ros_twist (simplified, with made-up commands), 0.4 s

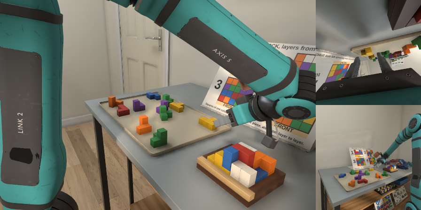R 536 -218 53, 25 77 -59, -95 30 0, 50. Camera -19 -463 321, 68 64 -35, 68 -73 0

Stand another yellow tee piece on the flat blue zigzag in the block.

twist: {linear: {x: 0.000, y: 0.003, z: -0.001}, angular: {x: 0.00, y: -0.01, z: 0.01}}
gripper: {position: 0.050}
